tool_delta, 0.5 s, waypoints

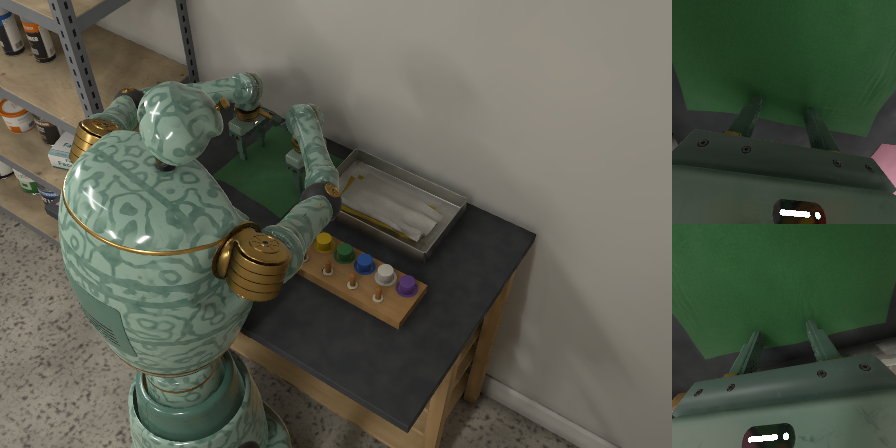R -76 1398 1398, 1 100 -1, 62 0 78, 60. L -232 1399 1523, 0 100 -2, -62 -1 -78, 60. Base. Camera 1413, 0 75 66, 100 0 0

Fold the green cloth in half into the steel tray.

R500500506 L500500504500500500501 B500500499
